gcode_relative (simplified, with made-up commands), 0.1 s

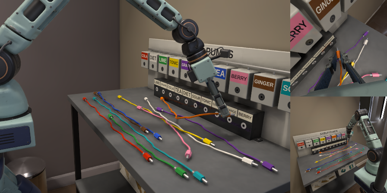R 657 -257 967, 40 -29 -87, -57 -82 1, 15. Base. Camera 60 -817 1221, 46 85 -27, 88 -47 2

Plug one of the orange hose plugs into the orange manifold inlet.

G91 G1 X-0.2 Y5.5 Z-2.4 A0.0 B0.1 C3.7 S0.1
